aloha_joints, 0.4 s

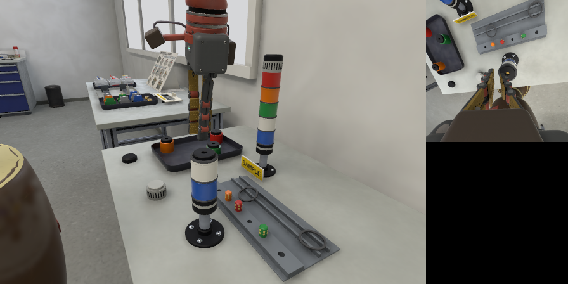R joints 39 0 31 105 17 45 -17, 426 -247 247, 11 18 -98, -55 -81 -21, 14. Torso joints 212. Camera 93 -549 405, 71 58 -39, 63 -77 1
[0.685, 0.008, 0.548, 1.839, 0.298, 0.791, -0.301, 0.11, 0.212]

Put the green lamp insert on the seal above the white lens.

[0.684, 0.012, 0.534, 1.824, 0.290, 0.818, -0.297, 0.11, 0.212]
